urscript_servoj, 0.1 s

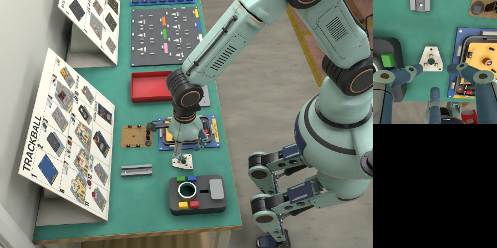R joints -21 21 108 -6 42 136, 413 163 66, -1 -1 -100, -35 -94 1, 46, tips 0 -31 147, 27 16 147, -27 16 147. Torso joints 189. Base. Camera 385 809 972, 3 -63 -78, -100 -5 1
servoj([-0.3653, 0.3749, 1.8771, -0.1092, 0.7330, 2.3699])
rq_move(172)
set_thumb([0.000, -0.031, 0.147])
set_index([0.027, 0.016, 0.147])
set_middle([-0.027, 0.016, 0.147])
set_torso([0.189])
set_base([0.000, 0.000, 0.0000])

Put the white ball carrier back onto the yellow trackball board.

servoj([-0.3744, 0.4008, 1.8747, -0.1063, 0.7038, 2.4107])
set_index([0.027, 0.016, 0.146])
set_base([0.000, 0.000, 0.0001])
